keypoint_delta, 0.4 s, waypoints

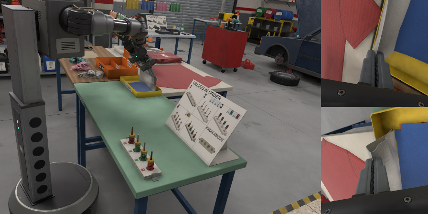R 4 553 1782, 47 85 25, -75 53 -40, 2. L -92 554 1959, 47 85 25, -75 53 -40, 3. Base. Camera 697, 4 41 91, 99 -11 0

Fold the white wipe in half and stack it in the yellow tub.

R483513491497503498504498501 L483513491497502498504497501 B500500500
